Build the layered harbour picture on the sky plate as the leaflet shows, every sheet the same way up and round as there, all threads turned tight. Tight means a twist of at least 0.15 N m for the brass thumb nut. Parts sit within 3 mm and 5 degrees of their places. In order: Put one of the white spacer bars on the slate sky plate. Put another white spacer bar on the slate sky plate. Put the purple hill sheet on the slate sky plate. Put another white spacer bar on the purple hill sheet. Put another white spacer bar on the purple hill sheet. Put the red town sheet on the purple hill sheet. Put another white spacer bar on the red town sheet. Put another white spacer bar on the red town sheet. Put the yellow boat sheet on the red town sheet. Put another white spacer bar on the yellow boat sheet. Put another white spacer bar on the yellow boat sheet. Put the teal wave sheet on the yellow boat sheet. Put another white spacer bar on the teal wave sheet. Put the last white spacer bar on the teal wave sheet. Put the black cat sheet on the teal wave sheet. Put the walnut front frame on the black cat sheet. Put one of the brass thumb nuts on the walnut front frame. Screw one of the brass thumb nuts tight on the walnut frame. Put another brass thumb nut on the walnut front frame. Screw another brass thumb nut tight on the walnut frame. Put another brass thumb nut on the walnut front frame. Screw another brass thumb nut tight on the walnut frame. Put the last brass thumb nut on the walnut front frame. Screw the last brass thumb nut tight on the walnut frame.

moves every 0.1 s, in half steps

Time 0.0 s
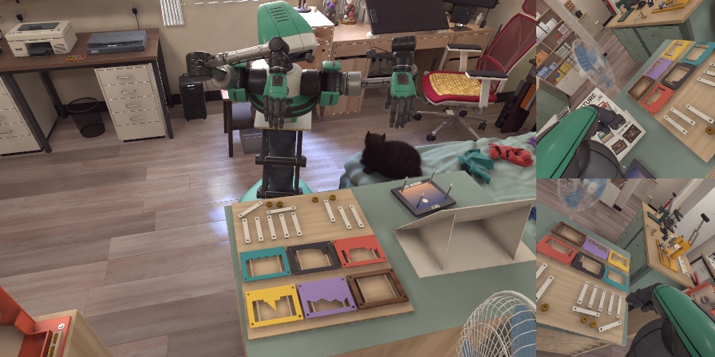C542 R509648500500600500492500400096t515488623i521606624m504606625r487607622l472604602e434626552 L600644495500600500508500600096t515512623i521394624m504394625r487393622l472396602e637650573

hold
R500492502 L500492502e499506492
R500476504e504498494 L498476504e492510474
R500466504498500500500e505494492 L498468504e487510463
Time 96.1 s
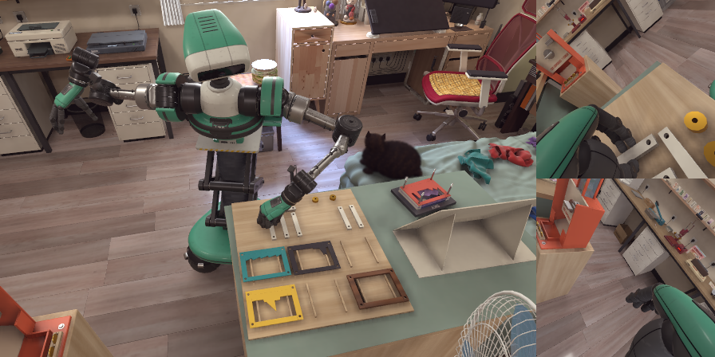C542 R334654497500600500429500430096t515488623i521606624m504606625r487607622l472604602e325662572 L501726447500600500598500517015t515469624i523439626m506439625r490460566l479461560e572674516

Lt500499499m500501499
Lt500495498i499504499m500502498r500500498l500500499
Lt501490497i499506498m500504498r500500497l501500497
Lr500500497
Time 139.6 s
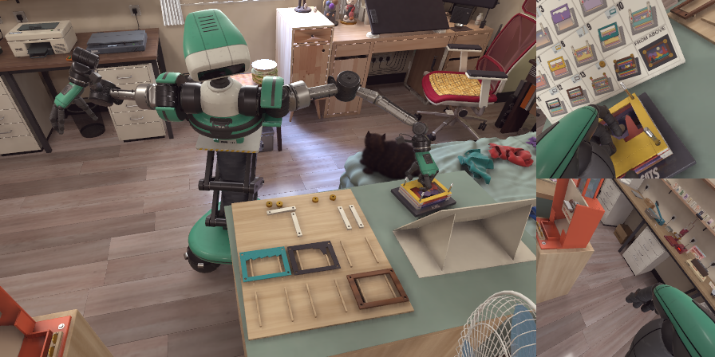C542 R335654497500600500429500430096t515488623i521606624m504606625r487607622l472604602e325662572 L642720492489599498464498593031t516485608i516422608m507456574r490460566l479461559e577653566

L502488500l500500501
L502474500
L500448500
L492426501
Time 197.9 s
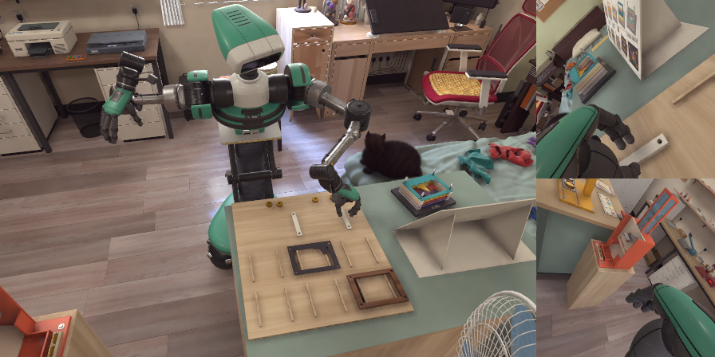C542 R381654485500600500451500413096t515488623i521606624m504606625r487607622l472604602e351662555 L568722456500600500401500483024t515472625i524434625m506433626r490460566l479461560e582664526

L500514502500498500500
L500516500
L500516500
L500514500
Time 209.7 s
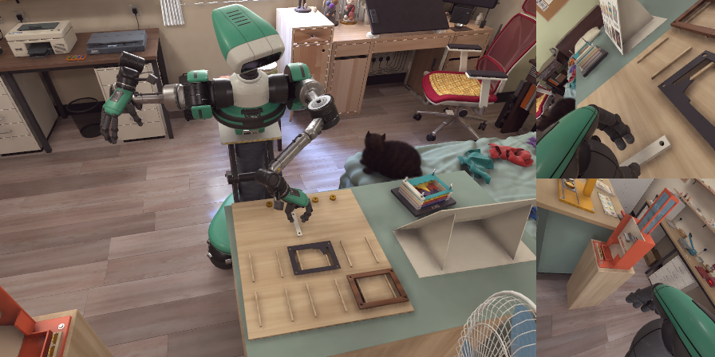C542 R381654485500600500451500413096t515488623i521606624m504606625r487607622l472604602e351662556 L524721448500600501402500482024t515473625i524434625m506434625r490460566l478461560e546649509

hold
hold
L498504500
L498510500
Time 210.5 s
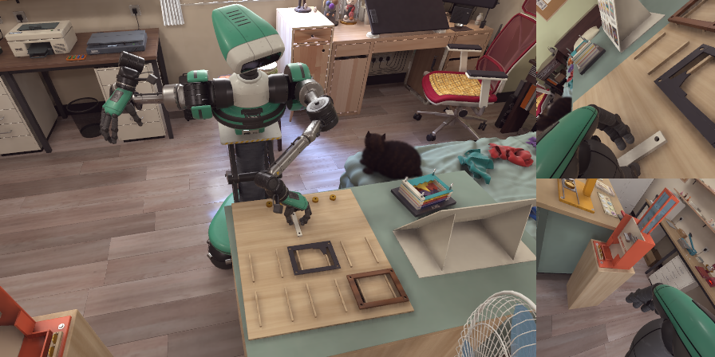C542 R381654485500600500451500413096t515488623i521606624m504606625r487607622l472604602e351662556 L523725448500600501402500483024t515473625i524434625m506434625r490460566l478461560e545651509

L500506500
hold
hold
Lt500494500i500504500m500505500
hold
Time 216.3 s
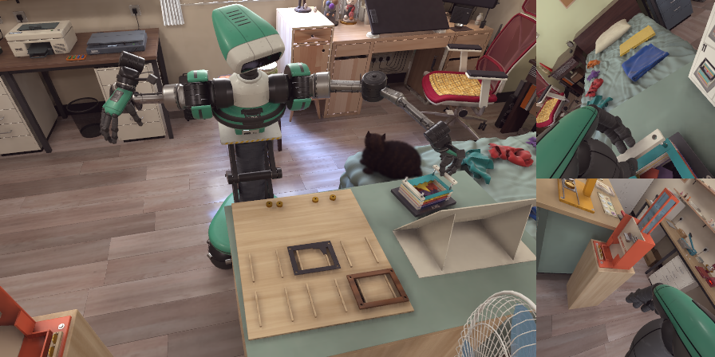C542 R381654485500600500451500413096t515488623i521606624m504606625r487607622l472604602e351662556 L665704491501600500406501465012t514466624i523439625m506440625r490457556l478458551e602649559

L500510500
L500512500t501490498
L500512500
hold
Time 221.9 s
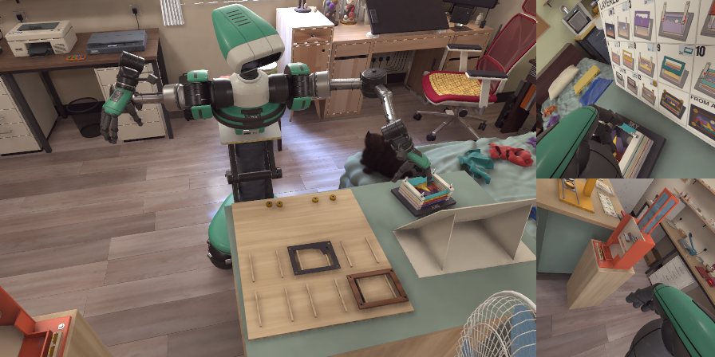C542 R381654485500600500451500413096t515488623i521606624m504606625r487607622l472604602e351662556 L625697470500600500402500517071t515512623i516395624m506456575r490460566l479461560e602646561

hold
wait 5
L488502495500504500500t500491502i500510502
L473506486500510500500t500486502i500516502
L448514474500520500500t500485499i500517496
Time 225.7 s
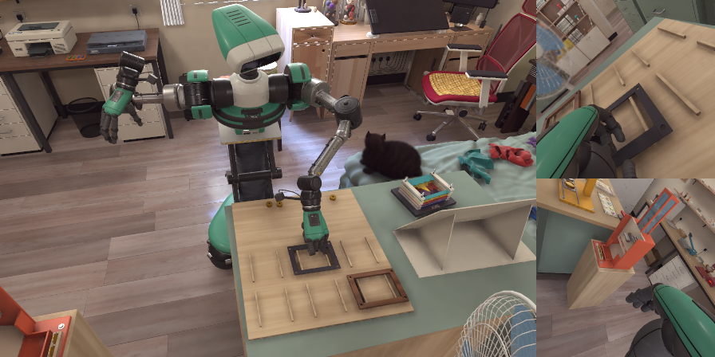C542 R381654485500600500451500413096t515488623i521606624m504606625r487607622l472604602e351662556 L532729423499600500482500598014t518473606i518432608m506457575r490460566l478461560e570656517

hold
hold
Lt500495500i500505500
hold
Li500505500
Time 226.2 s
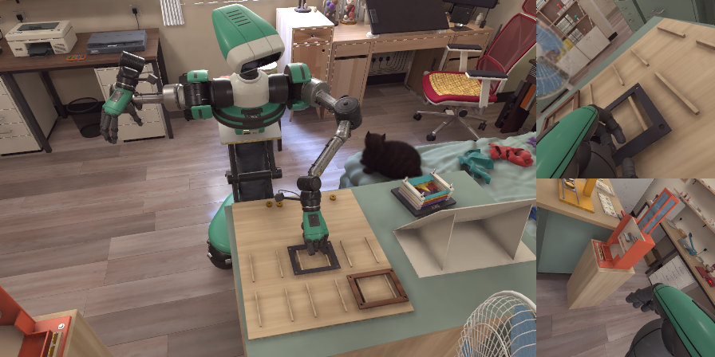C542 R381654485500600500451500413096t515488623i521606624m504606625r487607622l472604602e351662556 L532729423499600500482500598009t518470606i518436608m506457575r490460566l478461560e570656517

Li501505500
Li501505500
Lt500503500i500501500
Lt500500499i500501498m500500498r500500499l501500499
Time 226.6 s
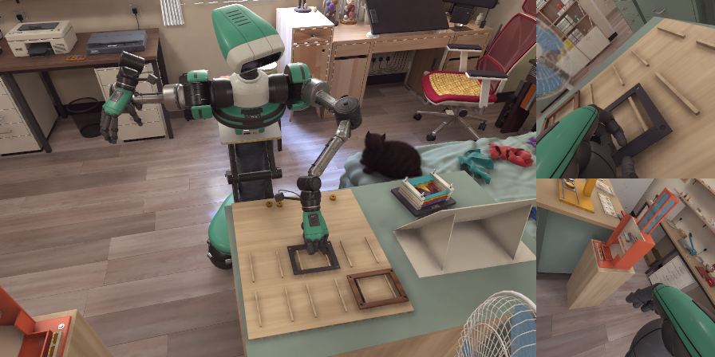C542 R381654485500600500451500413096t515488623i521606624m504606625r487607622l472604602e351662556 L532729423499600500482500598007t518470606i518439608m506457575r490460566l478461560e570656517

Lt500498499i500502498m500500497r500500497l501500497
Lt500496499i500504499m500500497
Lt500496499m500500497r500500497
Li501505498m500500497r500500497l500500498
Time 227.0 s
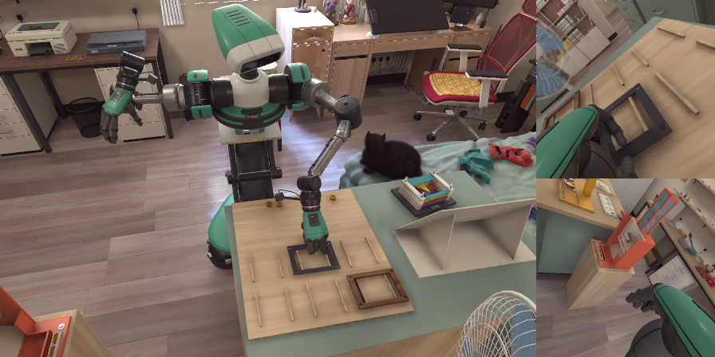C542 R381654485500600500451500413096t515488623i521606624m504606625r487607622l472604602e351662556 L532729423499600500483500598006t518469606i518439608m506457571r490460563l479461557e570656517

Lt500496498m500500497l500500498
Li501506497m500500497r500500497l501499498
Li501505498m500500497r500500497l501499498
hold
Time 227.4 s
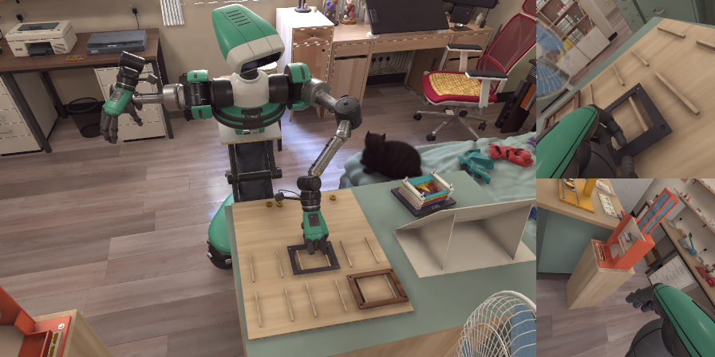C542 R381654485500600500451500413096t515488623i521606624m504606625r487607622l472604602e351662556 L532729423499600500482500598006t518469606i518439608m506456567r490460560l479460554e570656517

Lm500500497r500499497l500500498
hold
hold
Lm500499498r500499499l500499499
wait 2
L500500500r499499499l500499499
L500496500
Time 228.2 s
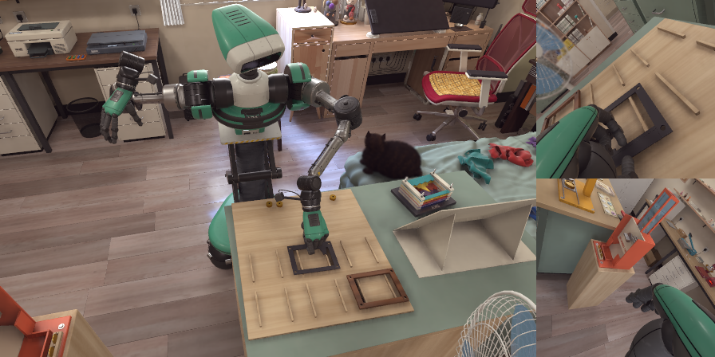C542 R381654485500600500451500413096t515488623i521606624m504606625r487607622l472604602e351662556 L532729423499600500482500598006t518469607i518439608m506455563r490459557l478458551e570656517

L500490500
L500484500
L502478502e502482502
L506472506
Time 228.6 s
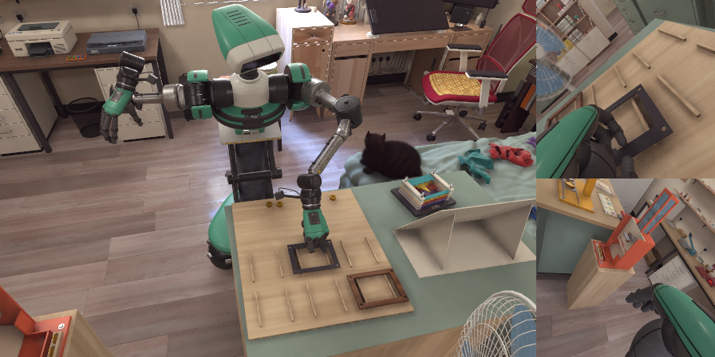C542 R381654485500600500451500413096t515488623i521606624m504606625r487607622l472604602e351662556 L532726423499600500483500598006t518468607i518439608m506455563r490458556l478458551e571654518

L529468518
L555468534500498498500i501506497r500499500
L582472550500496500500
L597476559502496500500e575484571
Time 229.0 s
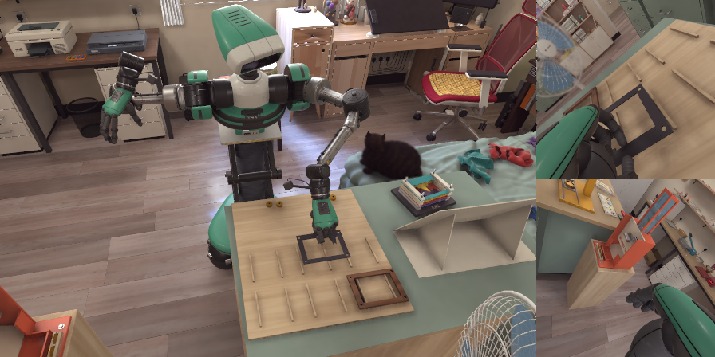C542 R381654485500600500451500413096t515488623i521606624m504606625r487607622l472604602e351662555 L542720429500600499481501598006t518468607i518439608m506455563r490458556l478458551e580650525

L603480565502494500500e574488579
L603480567e568492583
L605480567502494500500e562498588
L605480567502494500500e554502588
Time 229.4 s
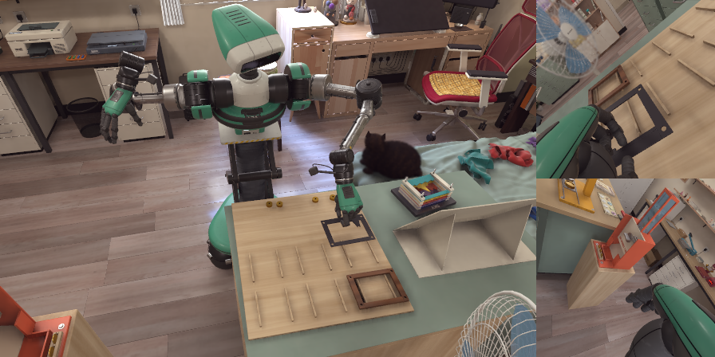C542 R381654485500600500451500413096t515488623i521606624m504606625r487607622l472604602e351662556 L563716443500600499477501597006t518468607i518439608m506455563r490458556l478458551e595649542

L605482567e549510593
L605480565500496500500e541512591
L605478565500494500500
L603480567502494500500
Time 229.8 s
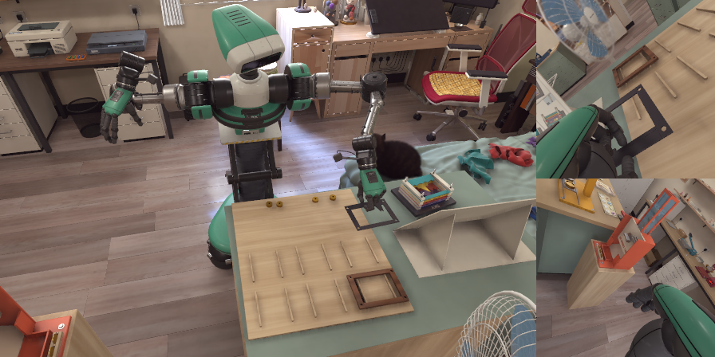C542 R381654485500600500451500413096t515488623i521606624m504606625r487607622l472604602e351662556 L582712455500600499474501597006t518468607i518439608m506455563r490458556l478458551e603651562

L605480567502496500500
L605480565502496500500
L605480565500494500500
L603480567500494500500
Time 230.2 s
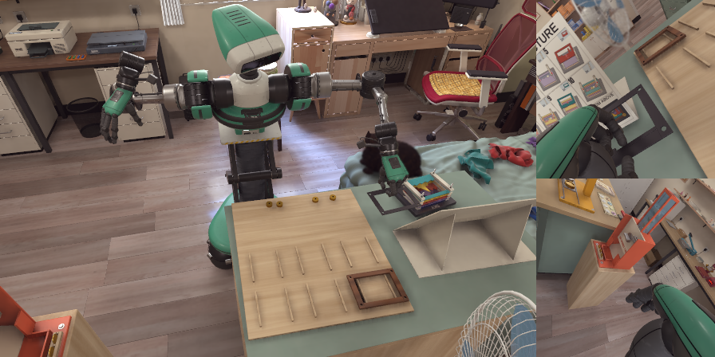C542 R381654485500600500451500413096t515488623i521606624m504606625r487607622l472604602e351662556 L607708471500600500470501595006t518468607i518439608m506455563r490458556l478458551e606657579

L603478567502494500500
L603478565502496500500
L603480565500496500500
L601482563500494500500
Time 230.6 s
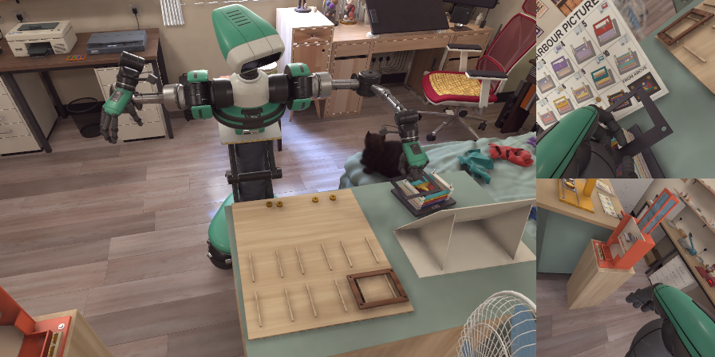C542 R381654485500600500451500413096t515488623i521606624m504606625r487607622l472604602e351662556 L628703485500600500467500594006t518468607i518439608m506455563r490458556l478458551e606661591

L590484558e494514525
L576488547502496500500e495512514
L548502529e497510508
L523514512
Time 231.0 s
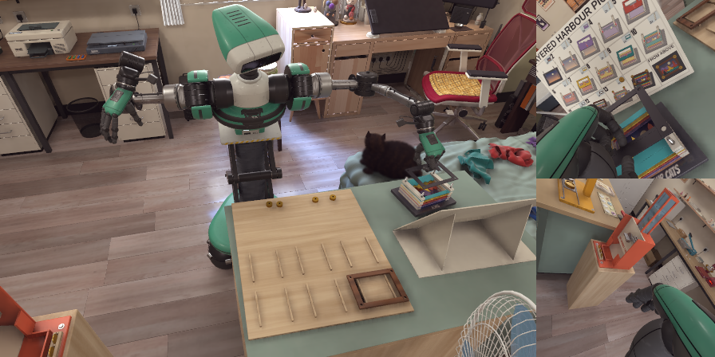C542 R381654485500600500451500413096t515488623i521606624m504606625r487607622l472604602e351662556 L644701495500600500464500593006t518468607i518439608m506455563r490458556l478458551e605664594

L506514504
hold
hold
hold
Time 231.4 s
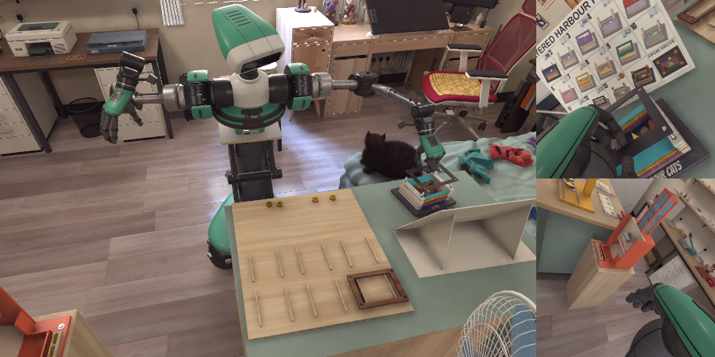C542 R381654485500600500451500413096t515488623i521606624m504606625r487607622l472604602e351662556 L645703495500600500464500593006t518468607i518439608m506455563r490458556l478458551e605664595

L500508500496498500500
L498516500494496500500
L498522500494496502500
L498520500494496502500
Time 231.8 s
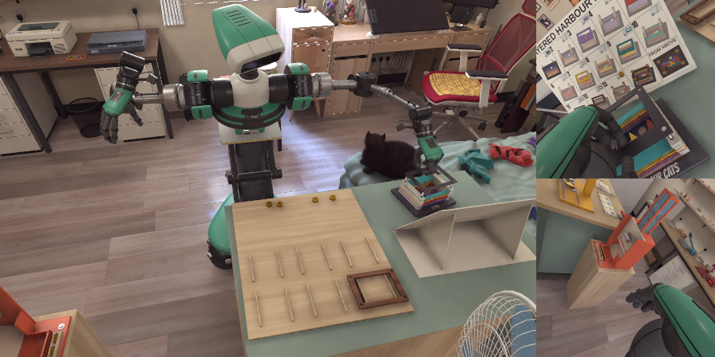C542 R381654485500600500451500413096t515488623i521606624m504606625r487607622l472604602e351662556 L645707495499600497462502592006t518468607i518439608m506455563r490458556l478458551e605665596

L500514500
hold
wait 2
L500502502
L500508502
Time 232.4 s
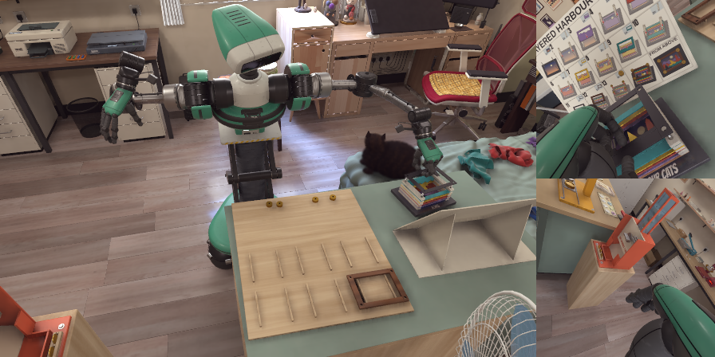C542 R381654485500600500451500413096t515488623i521606624m504606625r487607622l472604602e351662556 L644708495499600496461503592006t518468607i518439608m506455563r490458556l478458551e604665597

L500512502
L500510500
hold
hold
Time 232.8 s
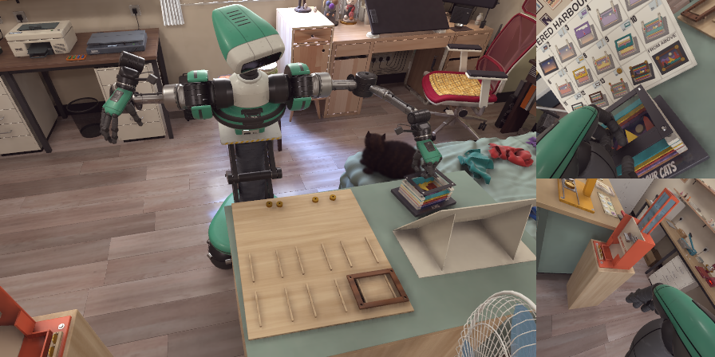C542 R381654485500600500451500413096t515488623i521606624m504606625r487607622l472604602e351662556 L645710495499600496461503592006t518468607i518439608m506455563r490458556l478458551e604665597

hold
L500500500
L500504500
L500512500
L500520500
L500516500
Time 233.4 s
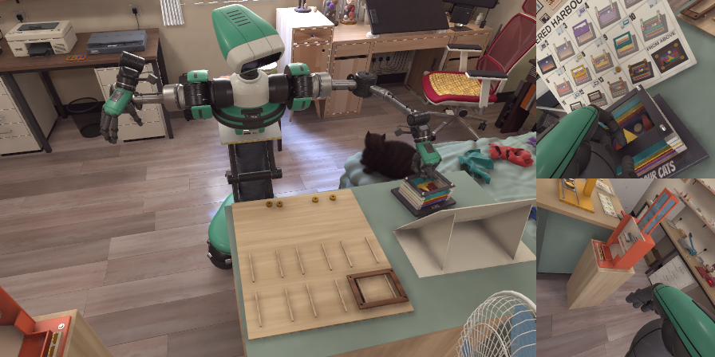C542 R381654485500600500451500413096t515488623i521606624m504606625r487607622l472604602e351662556 L645712495499600496461503592006t518468607i518439608m506455563r490458556l478458551e604665597

hold
hold
L500500502
hold
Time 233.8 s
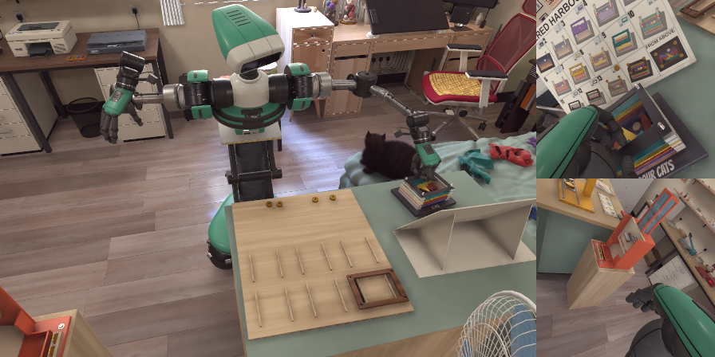C542 R381654485500600500451500413096t515488623i521606624m504606625r487607622l472604602e351662556 L645713495499600496461503592006t518468607i518439608m506455563r490458556l478458551e604665597

hold
hold
hold
L498500500500502500500
L500502500
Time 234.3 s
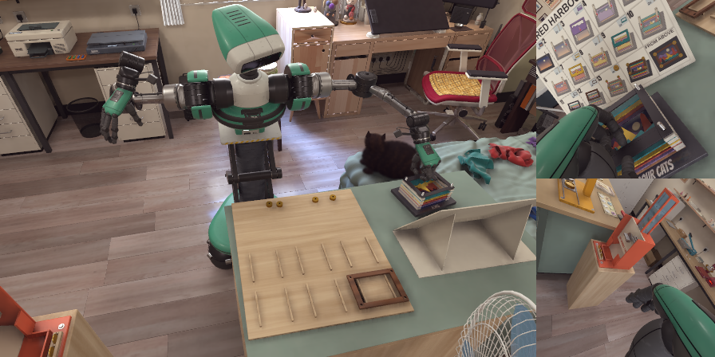C542 R381654485500600500451500413096t515488623i521606624m504606625r487607622l472604602e351662556 L644714495499600496462503592006t518468607i518439608m506455563r490458556l478458551e604665597

L500504500
L500506500
Lt500497499
L500502500
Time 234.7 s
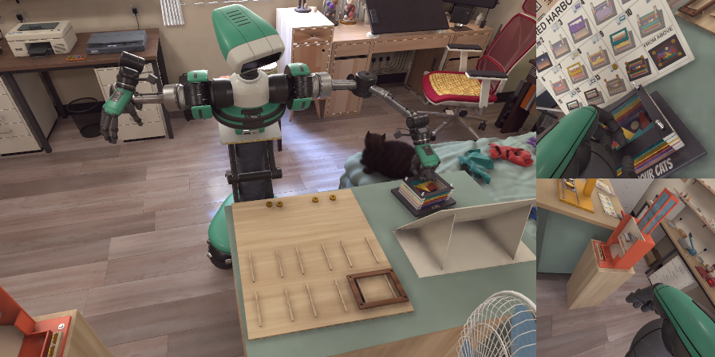C542 R381654485500600500451500413096t515488623i521606624m504606625r487607622l472604602e351662556 L644715495499600496462503592006t518469607i518439608m506455563r490458556l478458551e604665597

hold
L500500500
Lt500498499i501505497
Lt500499500i500502499
Lt500501500i500499500
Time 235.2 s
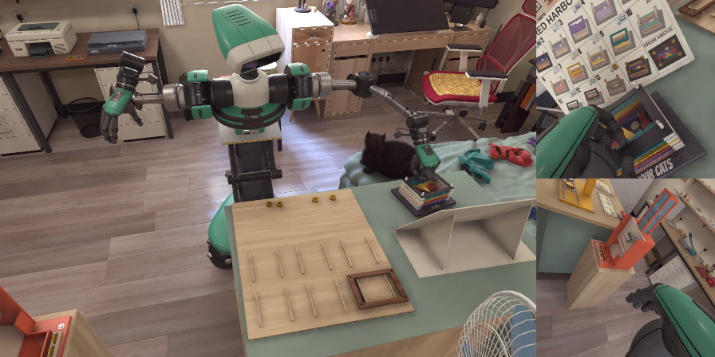C542 R381654485500600500451500413096t515488623i521606624m504606625r487607622l472604602e351662556 L644715495499600496462503592006t518469607i518439608m506455563r490458556l478458551e604665597

Lt500502500i500498500
Lt500503500i500497500
Lt500503500i500496500m500500501
Lt500503500i499495500m500501505r500502503l500500503
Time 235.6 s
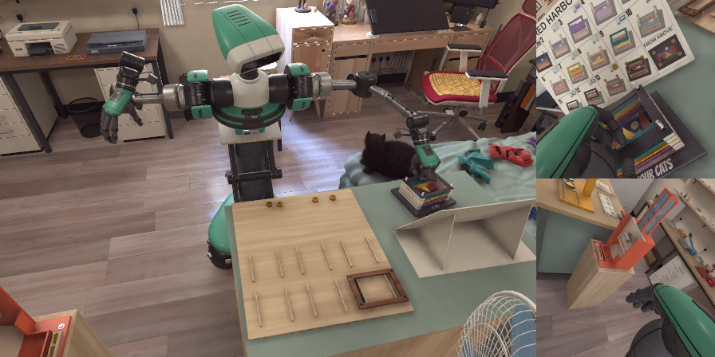C542 R381654485500600500451500413096t515488623i521606624m504606625r487607622l472604602e351662556 L644715495499600496462503592011t518472607i518436608m506455563r490458556l478458551e604665597

Lm500502507r500502506l501502505
Lm500501507r500501504l501503506
Lm500500506r500500503l500501503
Lm500499504r500500502l500500502
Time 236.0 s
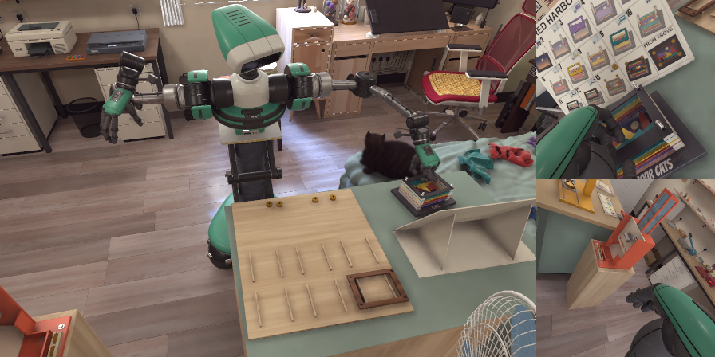C542 R381654485500600500451500413096t515488623i521606624m504606625r487607622l472604602e351662556 L644715495499600496462503592014t518473607i517432608m506457571r490459561l478460557e604665597

L500498500l500500502
Lm500500501r500500502
Lm500500501r500500502
L500496500r500500502l501500501
L500484500r500500502
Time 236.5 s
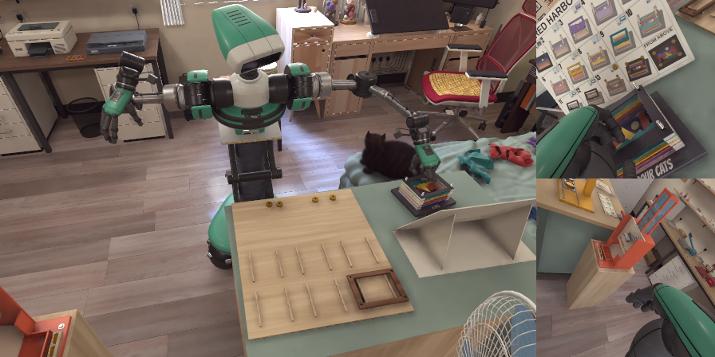C542 R381654485500600500451500413096t515488623i521606624m504606625r487607622l472604602e351662556 L645714495499600496462503592014t518474607i517432608m506457574r490460564l478460559e604665597

L498468500
L489444493l500501501
L477426482
L449432456
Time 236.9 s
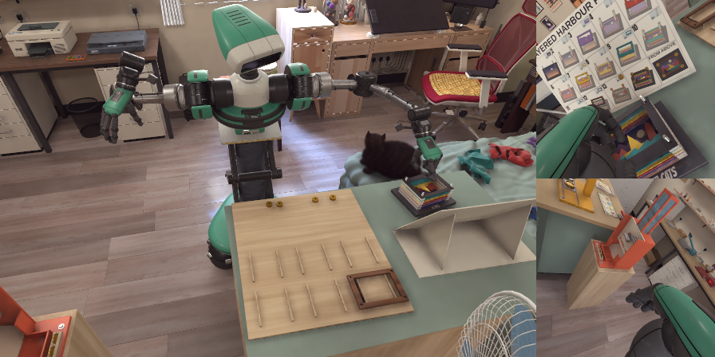C542 R381654485500600500451500413096t515488623i521606624m504606625r487607622l472604602e351662556 L642704493499600495462504592014t518474607i517432608m506456574r490460566l479461560e605664596

L423454433502498500500
L406480419
L401498413502498500500
L399506413502498500500
